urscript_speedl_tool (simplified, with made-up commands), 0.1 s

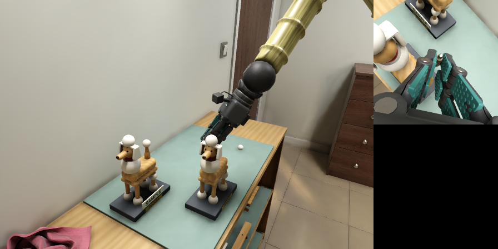R 78 359 668, -54 84 -4, -4 2 100, 10. Camera 549, 1 42 91, 100 -2 0

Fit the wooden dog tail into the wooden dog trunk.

speedl(in_tool([-0.099, -0.046, -0.101, 0.01, 0.03, 0.03]), a=5)
rq_move(255)
